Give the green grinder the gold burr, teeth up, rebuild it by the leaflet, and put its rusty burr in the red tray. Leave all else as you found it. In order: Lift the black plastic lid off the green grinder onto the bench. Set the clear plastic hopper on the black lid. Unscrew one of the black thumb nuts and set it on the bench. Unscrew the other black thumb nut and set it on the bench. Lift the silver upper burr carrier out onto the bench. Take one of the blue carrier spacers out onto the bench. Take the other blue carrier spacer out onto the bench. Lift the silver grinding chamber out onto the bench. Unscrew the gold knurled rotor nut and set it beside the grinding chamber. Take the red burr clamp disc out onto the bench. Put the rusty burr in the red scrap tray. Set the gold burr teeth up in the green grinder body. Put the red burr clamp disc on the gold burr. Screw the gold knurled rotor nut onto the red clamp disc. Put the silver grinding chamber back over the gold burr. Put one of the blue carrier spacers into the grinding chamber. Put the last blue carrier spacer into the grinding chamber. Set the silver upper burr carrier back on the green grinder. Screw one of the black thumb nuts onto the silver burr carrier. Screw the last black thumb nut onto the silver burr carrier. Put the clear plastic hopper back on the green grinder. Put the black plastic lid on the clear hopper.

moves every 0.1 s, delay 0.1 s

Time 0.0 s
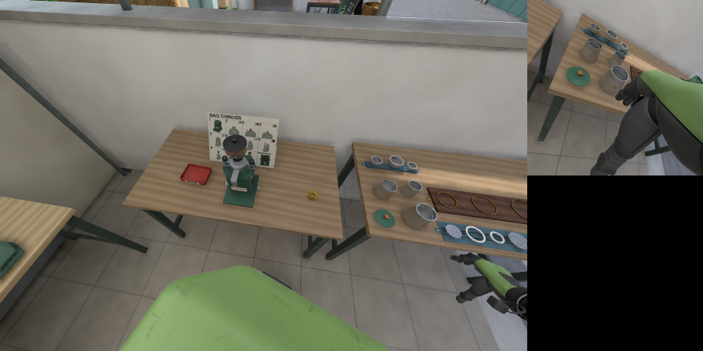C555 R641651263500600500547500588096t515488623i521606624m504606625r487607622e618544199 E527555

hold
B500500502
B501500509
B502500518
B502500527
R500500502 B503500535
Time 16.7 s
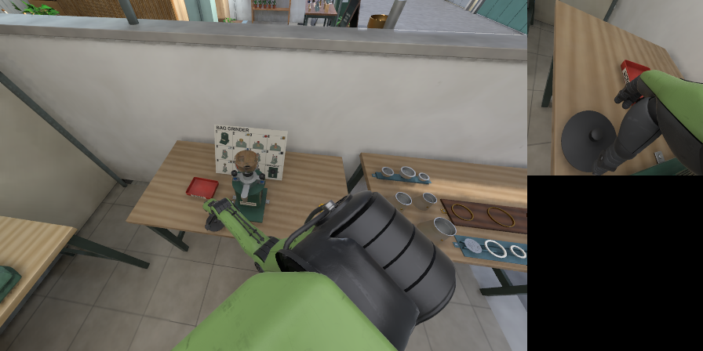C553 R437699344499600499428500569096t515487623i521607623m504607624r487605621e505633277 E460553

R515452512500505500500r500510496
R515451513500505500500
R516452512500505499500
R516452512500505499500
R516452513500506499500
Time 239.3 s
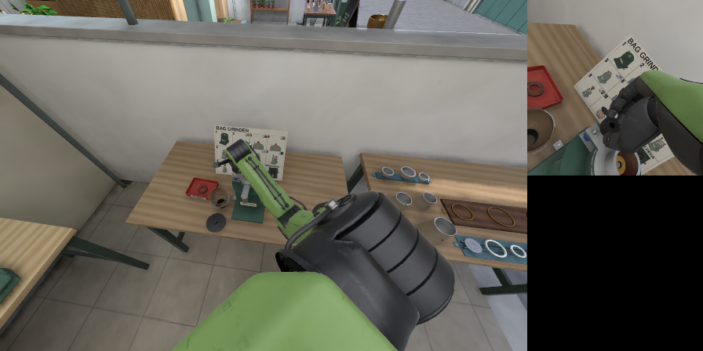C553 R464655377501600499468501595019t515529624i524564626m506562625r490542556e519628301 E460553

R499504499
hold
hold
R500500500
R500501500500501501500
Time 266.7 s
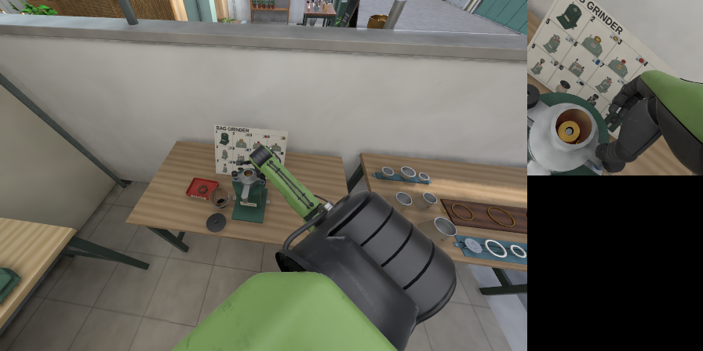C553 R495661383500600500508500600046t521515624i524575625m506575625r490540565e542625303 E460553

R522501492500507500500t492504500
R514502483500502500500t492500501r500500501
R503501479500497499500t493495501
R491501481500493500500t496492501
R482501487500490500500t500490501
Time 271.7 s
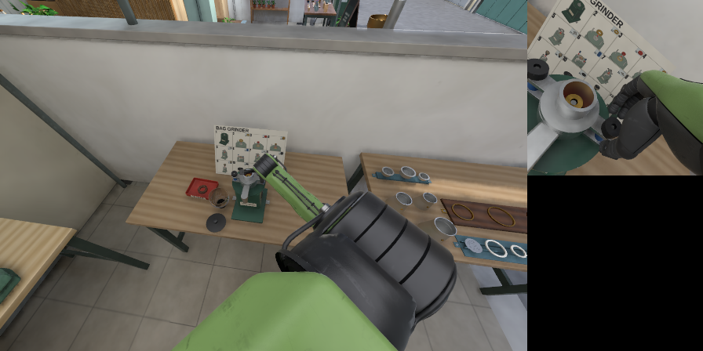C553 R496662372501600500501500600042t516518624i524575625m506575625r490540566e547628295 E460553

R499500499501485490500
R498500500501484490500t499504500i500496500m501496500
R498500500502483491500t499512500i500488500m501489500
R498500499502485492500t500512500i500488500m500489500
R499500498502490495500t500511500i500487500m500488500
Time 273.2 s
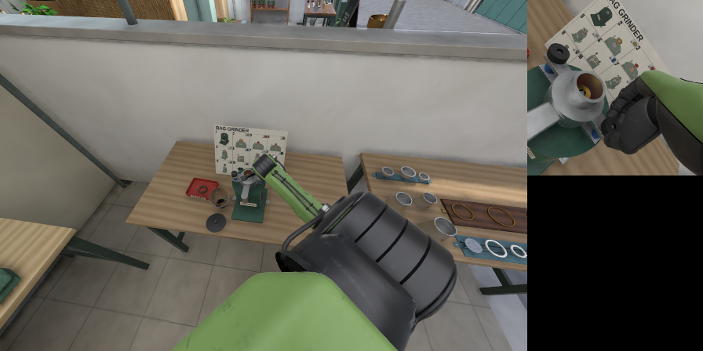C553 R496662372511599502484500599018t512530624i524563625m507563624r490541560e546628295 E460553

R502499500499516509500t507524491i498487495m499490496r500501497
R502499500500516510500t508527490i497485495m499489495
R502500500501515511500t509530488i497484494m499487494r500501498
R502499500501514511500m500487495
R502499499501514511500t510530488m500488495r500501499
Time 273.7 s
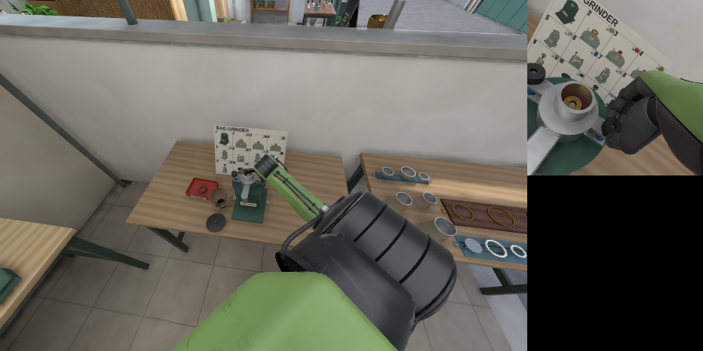C553 R496662372493600501512500599018t511530624i524563625m505562624r490542556e549627295 E460553

R501500499502513512500
R501500499503511512500
R501500499503508510500
R501500500503506509500
R500500500503505509500
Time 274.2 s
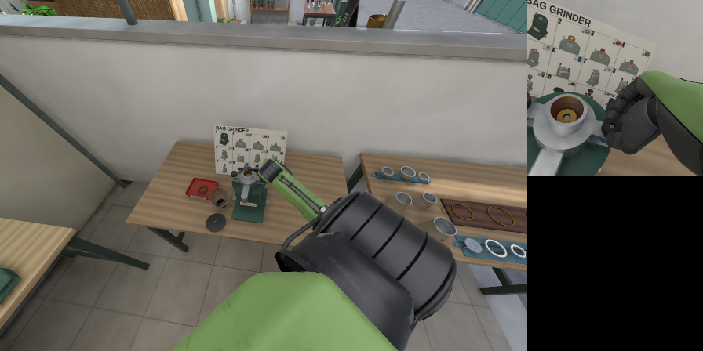C553 R496662372474596509532500595017t511530624i524563625m505562624r490543556e555626292 E460553

R500500500503505509500t512529488i497483494
hold
hold
hold
Rt506515496i499491497m500494498
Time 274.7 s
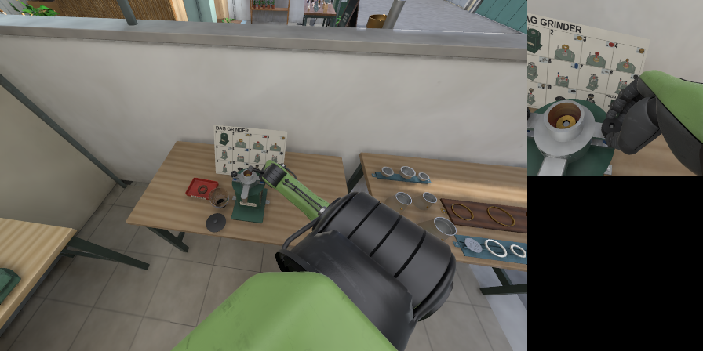C553 R496662372466593513537500593018t511530624i524563626m505563624r490543556e557626291 E460553

Rt501500500i501500500m500499500
R498499501t500499500i500502500m500502500
Rt501498500i499503500m500503500
R499499500t501497500i499504500m500504500
R499498500500501500500t502493500i500508500m500508501r500499502
R500495500t503491500i500508500m501509501r500498506
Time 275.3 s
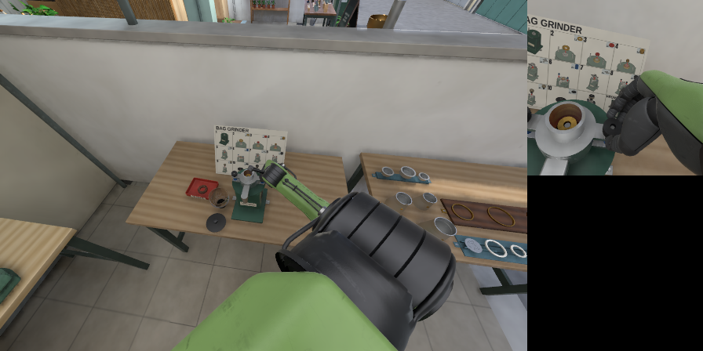C553 R496662372466593514537500593026t511526624i523567626m505566624r490543556e557626291 E460553

R500493500500502500500t503494500r500497507
R500491500r500498506
R500492499500502500500r500500504
R500495499r500500503
hold
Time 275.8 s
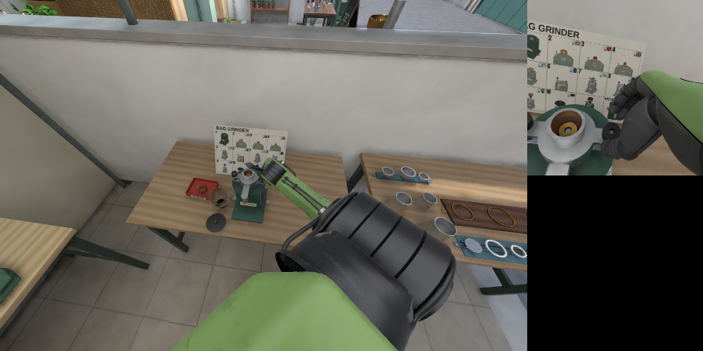C553 R496658372466593515540500592041t514519624i523574626m506574625r490540564e557625292 E460553

hold
R500500500
Rt501494501i500509499m500504500r500500501
Rt500476500i500528496m500519499r500501513
Rt501458492i499541490m499534495r498525542
Rt500456484i498543482m498546485r497562546
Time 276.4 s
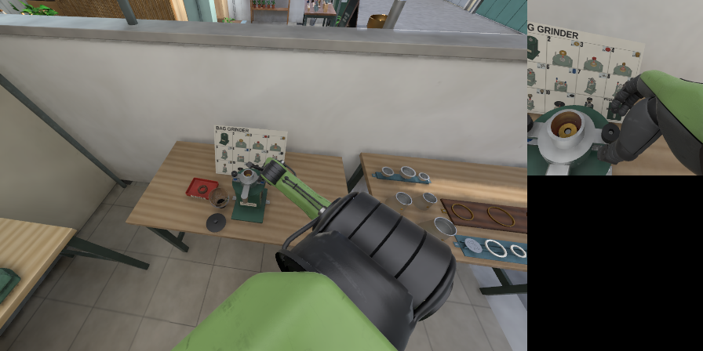C553 R496658372466593515540500592088t515495624i523602622m506594624r489542585e557625292 E460553

Rt500469483i498528485r497587520
Rm499518490r500565496
Rt500495494m499508495
Rr501509495
R498500500500499500500t500503503i500495504m500496504r500497504
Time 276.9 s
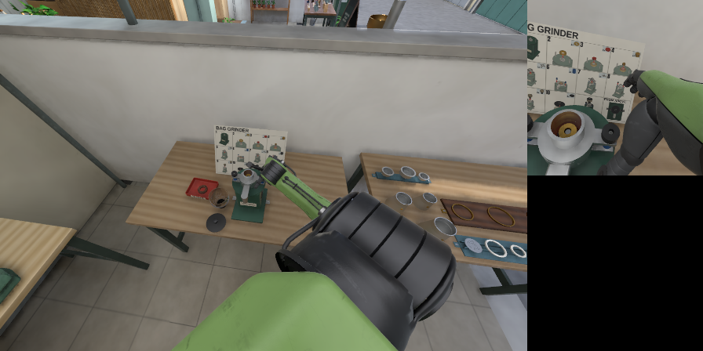C553 R496658372466593515540500592096t515464606i521630607m504630609r487629606e557625292 E460553

R491500502500496499500t500511509i500488510m500488510r500488510
R481501503499493497500t500511509i500488510m500487510r500487510
R470502505498489496500t500510507i500491506m500494504r500493504
R462502505498486495500t500506504i500494504m500495503r500495503
R460502506499484495500t500505503
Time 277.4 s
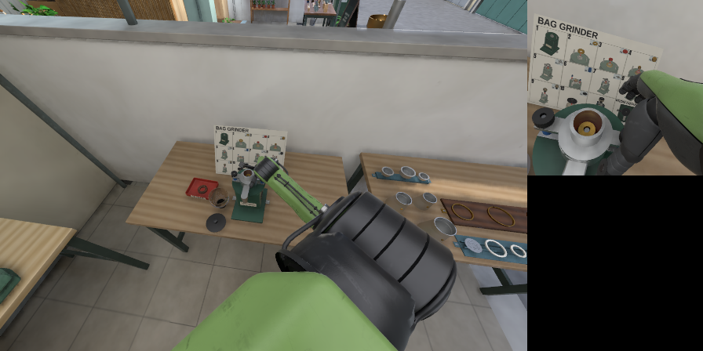C553 R484659373469595508525500597096t515477617i521616618m504617619r488617616e544629294 E460553

R460502506499483494500t500500501i500496502m500497501
R461502505500483494500t500495496i500499500m500499500
R461502504500484495500t500499499
R461504504500484495500t500507502i500497501m500499501
R462505504501484495500t500518506i499490503m500495501
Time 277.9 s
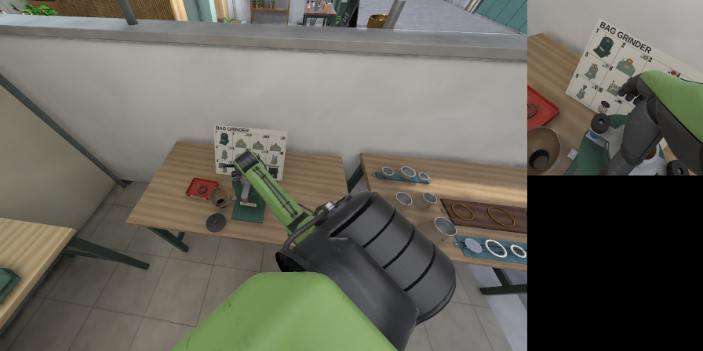C553 R464660376479598498494500600096t515479618i521612620m504614620r488614617e523630298 E460553

R464508501501483495500t500501500i500501499m500500501
R466512497501483495500t500503501i500500501m500499500
R470518493502484495500t500492497i500506498m500503499
R473523489502484496500i500503499
R477528485502484495500m500502500
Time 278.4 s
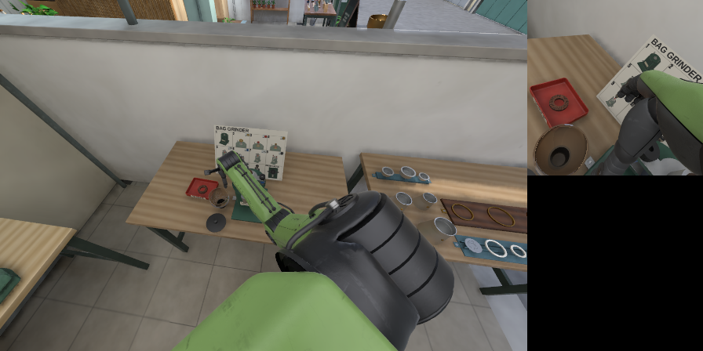C553 R447668374489599495463500593096t515482619i521612620m504614620r488614617e509628298 E460553

R481532483503484495500t500498500
R484534483504484495500
R486535483503485496500
R491529488503489497500
R495522493502493498500
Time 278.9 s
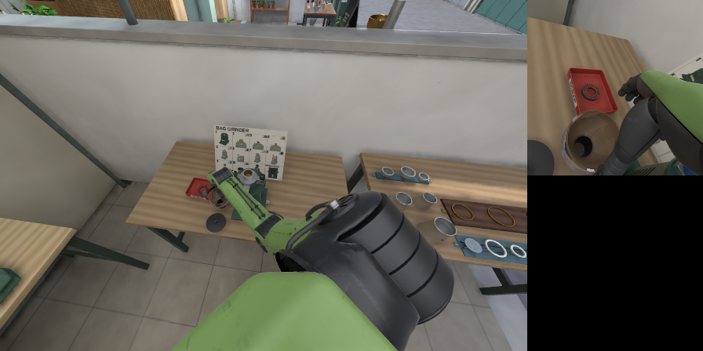C553 R439686366499600499440500580096t515480619i521613620m504615621r488614617e503628293 E460553

R498512498
hold
R500500500500500500500
hold
R500501500
R500509500
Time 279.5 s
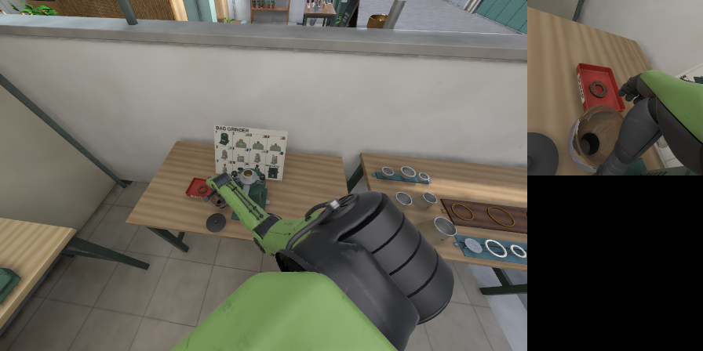C553 R439689366500600500437500578096t515480619i521613620m504615621r488614617e502628293 E460553

R500517500
R501519500
R500516500
R500510499
hold
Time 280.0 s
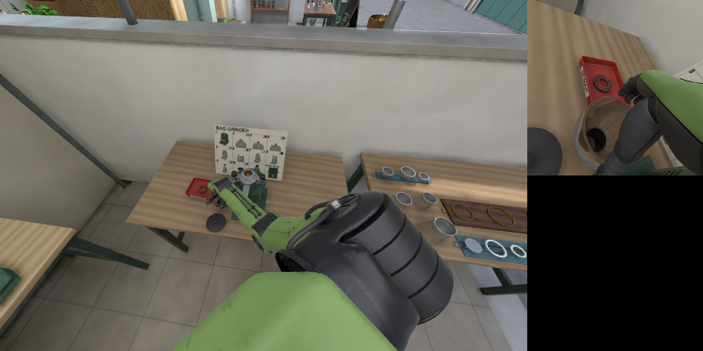C553 R439697366500600500437500578096t515480619i521614620m504615621r488614617e501627295 E460553

hold
Rt500505503i500496503m500495503r500496503
Rt500513506i500489506m500487505r500488504
Rt500513505i500487505m500487504r500487504
Rt500513503i500487503m500488502r500489502
R500500500t500502500i500501500m500495500r500496500
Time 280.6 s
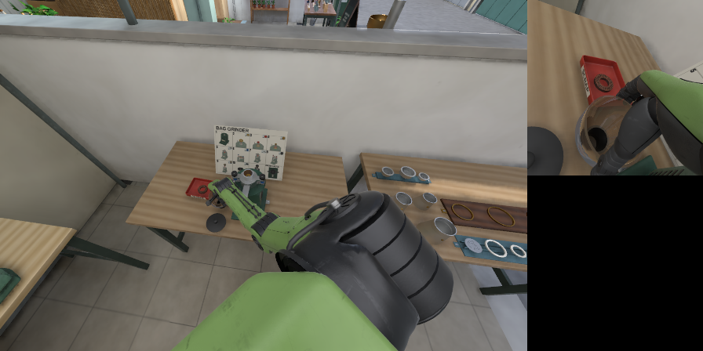C553 R439697366500600500437500578096t515490624i521603625m504602625r488602622e501627295 E460553

Rt500504501i500502500m501500500
Rt500510503i500497501m500499500r500501500
Rt500516503i499491502m500497500
Rt500515503m500496501
Rt500519503i499488503m500490500r500495500
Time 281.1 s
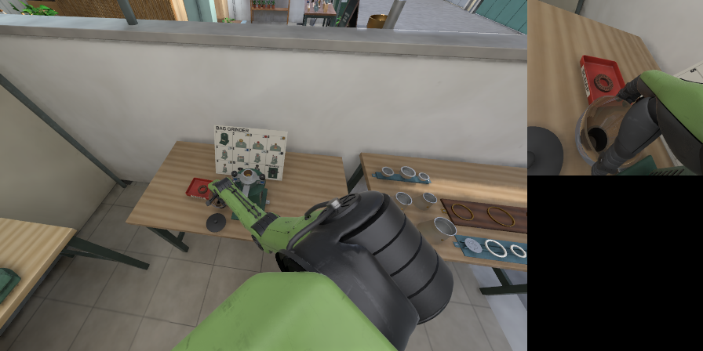C553 R439697366500600500437500578096t515493624i521603625m504603625r488600622e501627295 E460553

Rt500517503m500489500
hold
Rt500519503i500489503m500491500
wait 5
R501501500
hold
hold
R502489501
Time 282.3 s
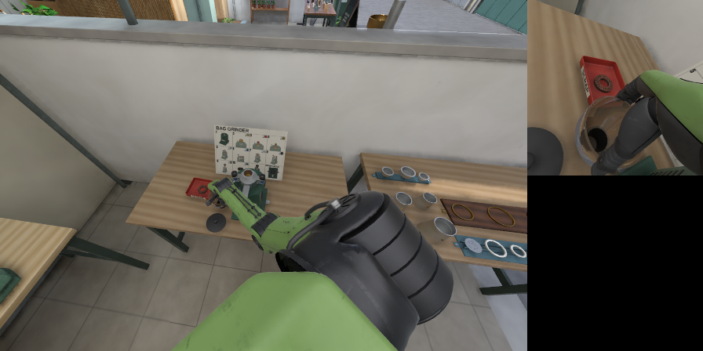C553 R438697366500600500437500578096t515491624i521603625m503601625r487597621e501627295 E460553

R502475501t499519504i499488503m501492501
R503459502500501500500
R506449501500502500500
R507444502500503500500
R507445502500503500500
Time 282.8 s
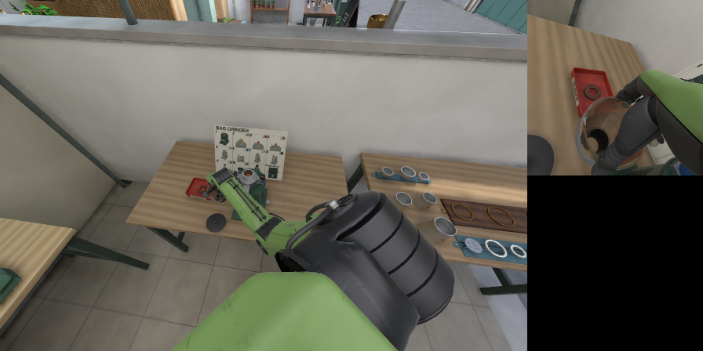C553 R441676366500600500440500580096t514490624i521603625m504601626r487597621e505629292 E460553

R506445502500503500500
R506444502500503500500i499490503
R507444502500503500500
R509445502500504500500
R516447504499507500500
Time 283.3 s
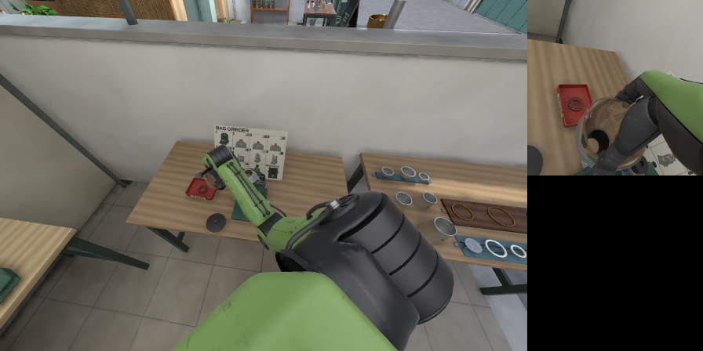C553 R445647367499600500444499583096t514490624i521603625m504600626r487597621e505627297 E460553

R525452507499510500500
R535464509500514500500
R542476510500517500500
R544486510499519500500
R542492510499519500500
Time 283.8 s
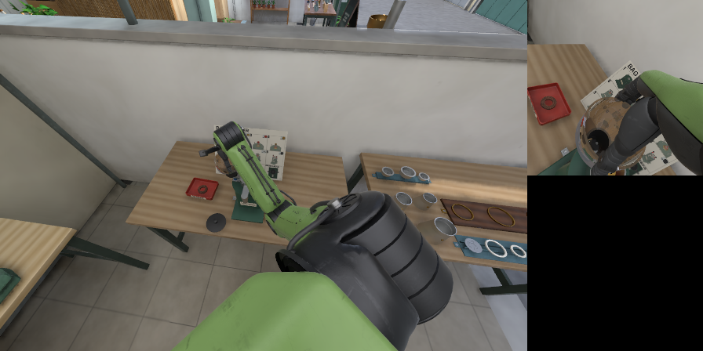C553 R464630371499600500469500595096t514490624i521603625m504600626r487597621e514625306 E460553

R538496509500518500500
R532498508500515500500
R522505505500510499500
R513511503500505499500
R506509501
